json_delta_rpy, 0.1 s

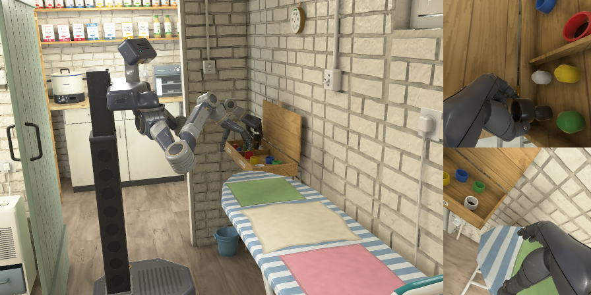R 423 -265 177, 0 0 -100, 100 0 0, 96, tips 15 -12 123, 21 106 124, 4 106 125, -13 107 122, -28 104 102. L 698 281 79, 38 32 -87, -64 77 0, 26, tips 15 -18 124, 15 -73 125, 6 -45 63, -10 -42 56, -22 -42 51. Base. Camera -19 -1925 651, 22 94 -26, 97 -23 -3

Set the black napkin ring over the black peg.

{"right": {"position": {"x": 0.1, "y": 0.4, "z": 0.1}}, "left": {"position": {"x": -0.1, "y": 1.3, "z": -0.5}, "grip": 0.11}}
